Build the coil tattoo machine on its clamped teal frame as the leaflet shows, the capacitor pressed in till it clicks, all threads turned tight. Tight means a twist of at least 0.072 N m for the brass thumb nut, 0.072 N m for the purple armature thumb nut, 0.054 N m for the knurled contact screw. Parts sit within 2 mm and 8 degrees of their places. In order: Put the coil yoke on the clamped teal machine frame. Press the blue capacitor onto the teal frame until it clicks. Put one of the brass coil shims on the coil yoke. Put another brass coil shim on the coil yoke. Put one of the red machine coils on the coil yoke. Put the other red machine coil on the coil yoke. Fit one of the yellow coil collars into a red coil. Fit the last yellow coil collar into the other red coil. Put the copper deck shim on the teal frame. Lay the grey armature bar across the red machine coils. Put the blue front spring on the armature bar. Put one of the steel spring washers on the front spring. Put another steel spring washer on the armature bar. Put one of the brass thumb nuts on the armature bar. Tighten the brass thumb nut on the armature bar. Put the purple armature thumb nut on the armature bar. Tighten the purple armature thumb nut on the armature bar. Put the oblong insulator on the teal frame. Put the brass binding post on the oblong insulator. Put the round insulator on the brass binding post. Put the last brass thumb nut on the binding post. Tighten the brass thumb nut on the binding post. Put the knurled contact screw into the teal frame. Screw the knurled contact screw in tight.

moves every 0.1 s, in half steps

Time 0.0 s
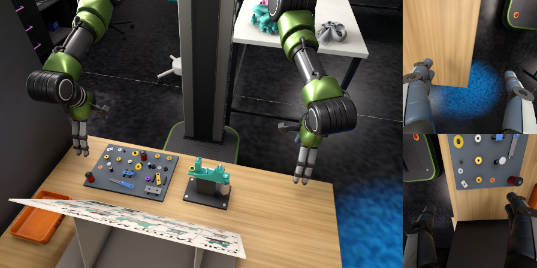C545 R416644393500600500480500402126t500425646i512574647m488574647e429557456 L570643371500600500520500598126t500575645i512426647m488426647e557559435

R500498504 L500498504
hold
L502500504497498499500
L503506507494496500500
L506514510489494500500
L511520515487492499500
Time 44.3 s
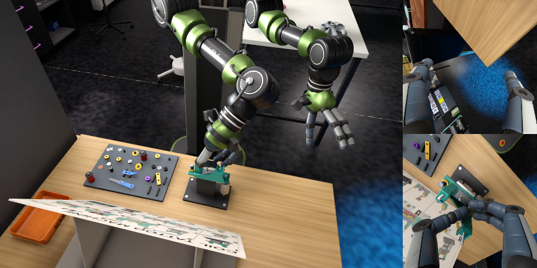C545 R509633355491600499584508553002t500491629i512507630m488511631e481563435 L584628372521572434479569569126t500575645i512426647m488426647e550583479

R499514503
hold
hold
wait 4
R496500502
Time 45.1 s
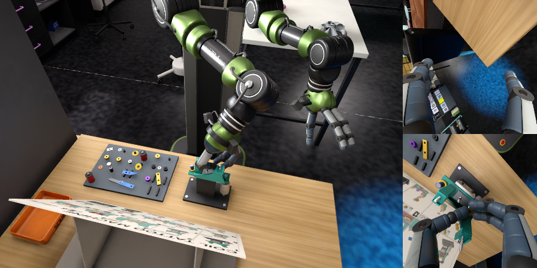C545 R509635355491600499584508553002t500491629i512507630m488511631e481563435 L584628372521572434479569569126t500575645i512426647m488426647e550583479

R494502500500498500500
R494504500
R494506502
hold
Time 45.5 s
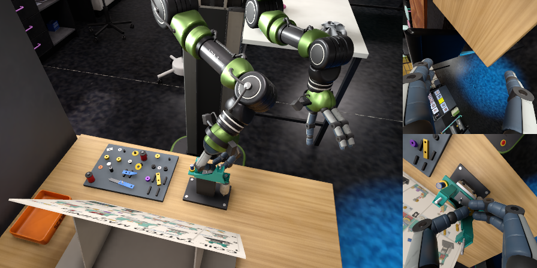C545 R509636355491600499584508554002t500491629i512507630m488511631e481563435 L584628372521572434479569569126t500575645i512426647m488426647e550583479

hold
hold
R499502503
R499506503m500496498
Rt500501499i500501500m500497498
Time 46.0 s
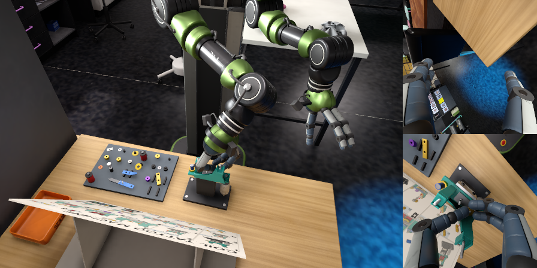C545 R509637355491600499584508554002t500491629i512507630m488511631e481563435 L584628372521572434479569569126t500575645i512426647m488426647e550583479

Rt500498500i500504501m500500499
Rt500495501i500506501m500502499
Rt500495501i500506501
Rt500495501m500502500
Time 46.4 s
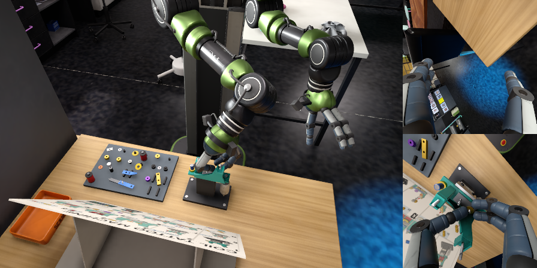C545 R509637355491600499584508554008t500488628i512512631m488513630e481563435 L584628372521572434479569569126t500575645i512426647m488426647e550583479

Rt500495501
R497496499t500495502
R497492499
R497486499
R497484499
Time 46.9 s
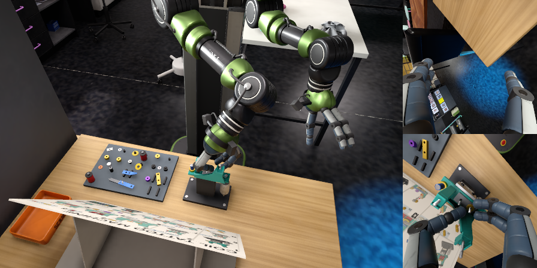C545 R509637356491600499584508554012t500485629i512514631m488513630e481563435 L584628372521572434479569569126t500575645i512426647m488426647e550583479

R498486501
Rt500499501
hold
hold
Rt500501500
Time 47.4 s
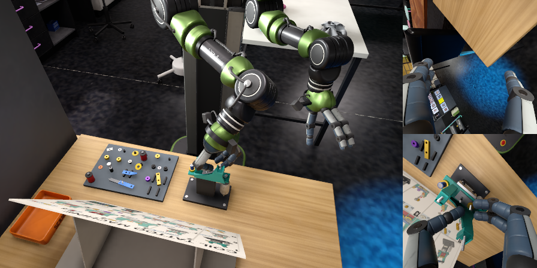C545 R509635355491600499584508554013t500484630i512514631m488513630e480564436 L584628372521572434479569569126t500575645i512426647m488426647e550583479

hold
Rt500502499
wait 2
R497470503m500501500
R490444508
R465434525502494499500
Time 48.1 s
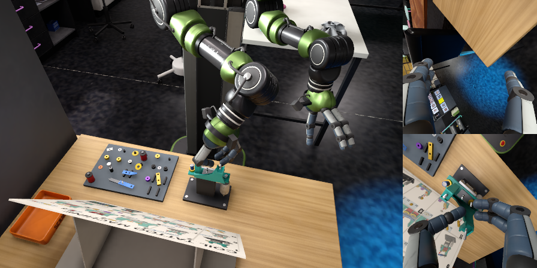C545 R508630356491600499584508554012t500485630i512514631m488514631e480565437 L584628372521572434479569569126t500575645i512426647m488426647e550583479

R436446549504490498500
R407482569506484500500
R392516580508482499500
R383542583509480501500
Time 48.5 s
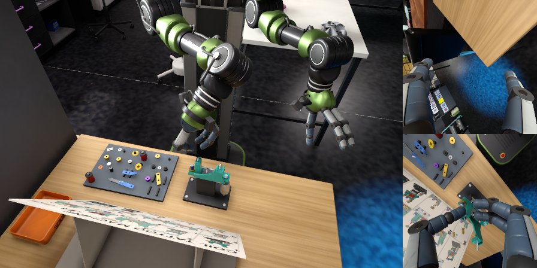C545 R493627366492600501579505561012t500485630i512514631m488514631e469575449 L584628372521572434479569569126t500575645i512426647m488426647e550583479

R383550583509480501500
R386552585509480501500
R389554583508482499500
R403558573508482499500
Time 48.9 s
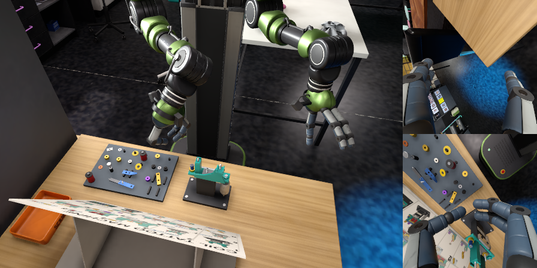C545 R474636380492600506571501570012t500485630i512514631m488514631e456582465 L584628372521572434479569569126t500575645i512426647m488426647e550583479

R419558560506484500500
R444556543504488500500
R464550528
R478546516
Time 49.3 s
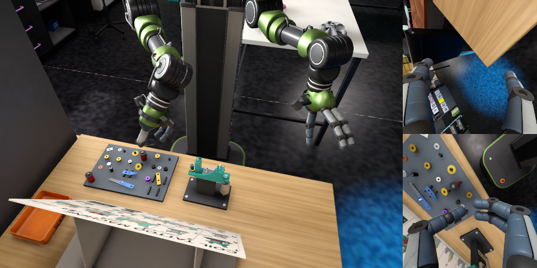C545 R465645387492599508567499575012t500485630i512514631m488514631e451584476 L584628372521572434479570569126t500575645i512426647m488426647e550583479

R488544512
R490546508
R494546507
R497544503
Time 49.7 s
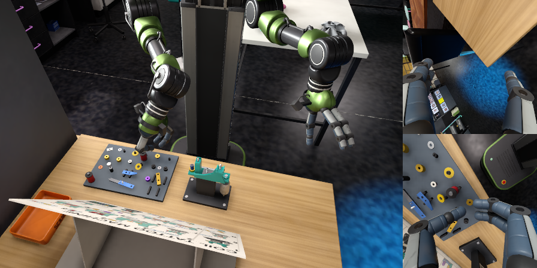C545 R464652388492599508567499575012t500485630i512514631m488514631e450584477 L584628372521572434479569569126t500575645i512426647m488426647e550583479

R499540503
R499528503
hold
hold
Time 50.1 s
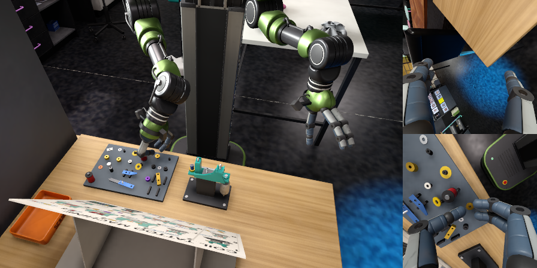C545 R463658388492599508567500575012t500485630i512514631m488514631e450584476 L584628372521572434479569569126t500575645i512426647m488426647e550583479

R501500502
hold
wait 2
R499512503
R499524503
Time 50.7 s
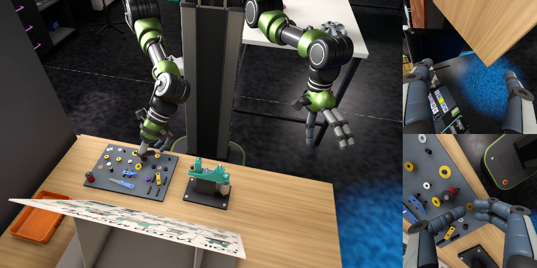C545 R464659388492599508567500575012t500485630i512514631m488514631e451584476 L584628372521572434479569569126t500575645i512426647m488426647e550583479

R499528503
R501522502
R501512502
R501506502500500500500
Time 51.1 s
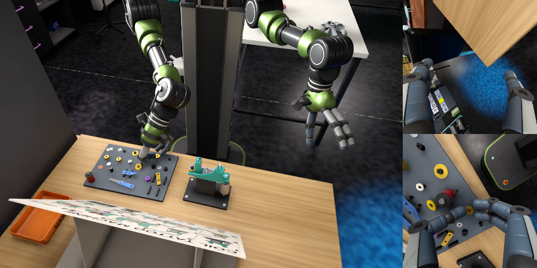C545 R464663388492599508567500575012t500485630i512514631m488514631e451584475 L584628372521572434479569569126t500575645i512426647m488426647e550583479

hold
Rt500505500i500495500m500496500
Rm500495500
Rt500505500i500495500m500495500
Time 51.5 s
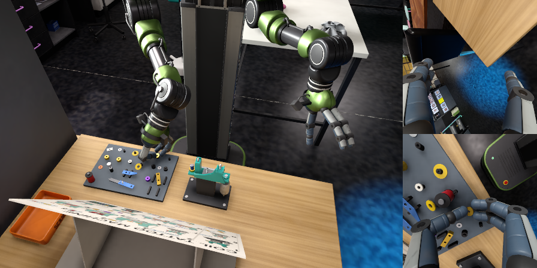C545 R464663388492599508567499575005t500489630i512510631m488511631e451584474 L584628372521572434479569569126t500575645i512426647m488426647e550583479

Rt500499500i500495500m500495500
Ri500495500m500495500
Rm500495500
Rt500504499i500499499m500500499
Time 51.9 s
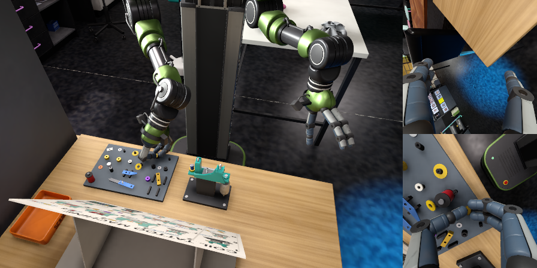C545 R464663388492599508567499575001t500487630i512505631m488506631e451584474 L584628372521572434479569569126t500575645i512426647m488426647e550583479

Rt500506497i500499498m500499498
hold
Rt500504498
hold
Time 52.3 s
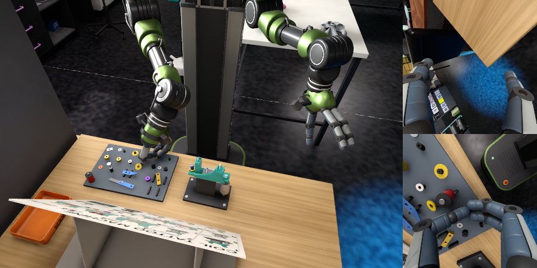C545 R463663388492599508567499575000t500491628i512504629m488506629e451584474 L584628372521572434479569569126t500575645i512426647m488426647e550583479

hold
hold
Rt500500499i500502501m500502501
Rt500496500i500507501m500506501
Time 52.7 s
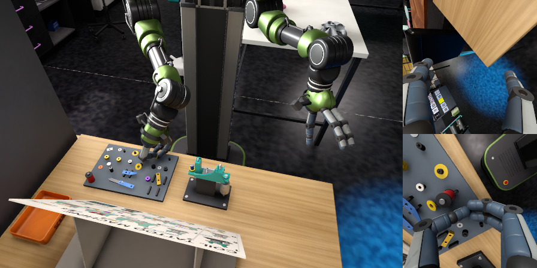C545 R463663388492599508567499575000t500491628i512505629m488507629e451584474 L584628372521572434479569569126t500575645i512426647m488426647e550583479

Rt500493501i500510501m500508501
Rt500493502m500507501
Rt500496501
R498496501
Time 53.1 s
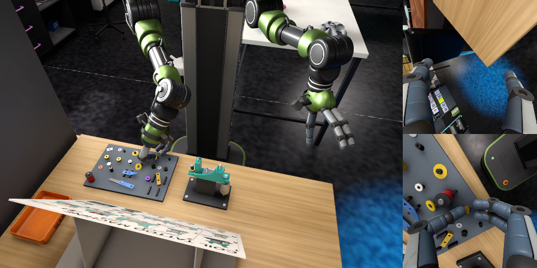C545 R464663388492599508567499575013t500484630i512514630m488514630e451584474 L584628372521572434479569569126t500575645i512426647m488426647e550583479

R498488501
R499478503
R499472503
R501472502
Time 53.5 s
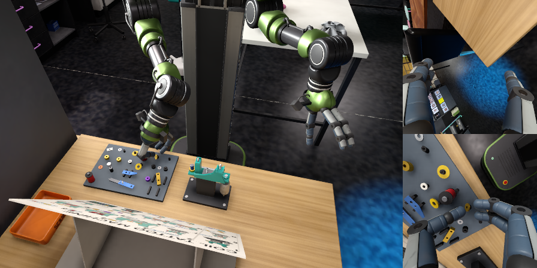C545 R464660388492599508567500575013t500484629i512514630m488514631e451584475 L584628372521572434479569569126t500575645i512426647m488426647e550583479

R501480502
hold
hold
hold
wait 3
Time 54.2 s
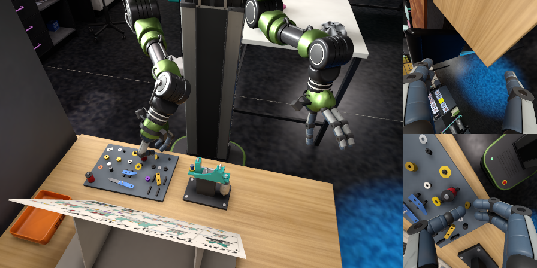C545 R464658388492599508567499575013t500484629i512514630m488514631e451584476 L584628372521572434479569569126t500575645i512426647m488426647e550583479

R506480498t500498500i500502500m500502500
R513460490
R526442478t500499500
R534436468
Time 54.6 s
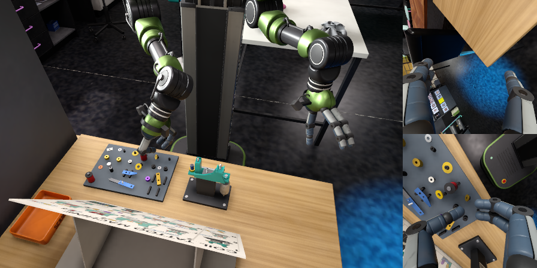C545 R466652386492599508567499575016t500483630i512516630m488516631e451584474 L584628372521572434479570569126t500575645i512426647m488426647e550583479

R536442468
R529454475
R518472486
hold
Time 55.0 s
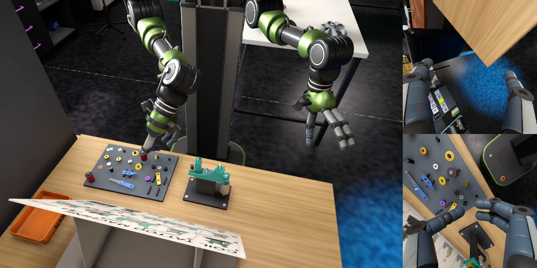C545 R471644381492599508567500575016t500483629i512516630m488516631e454583470 L584628372521572434479569569126t500575645i512426647m488426647e550583479

hold
hold
hold
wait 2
R483476490498516501500
